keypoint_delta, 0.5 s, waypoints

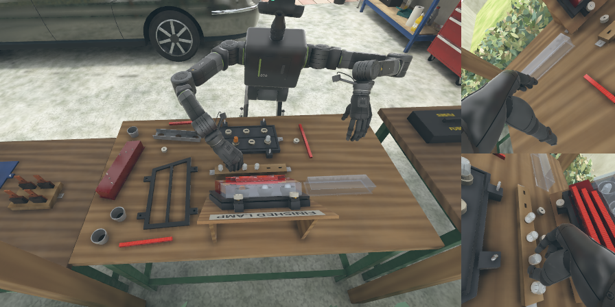R 4 742 539, 0 100 0, 89 0 -47, 15, tips 15 25 124, 15 68 126, 6 43 74, -10 40 66, -21 39 59. L 472 647 663, 0 100 0, 11 0 99, 96, tips 15 12 123, 21 -106 124, 4 -106 125, -13 -107 122, -28 -104 102. Base. Camera 783, 0 77 63, 100 1 0

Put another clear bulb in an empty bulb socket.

R500500500509499495491499505t500505499i500495499m500501500r500500500l500500500 L500500500500500501502500501
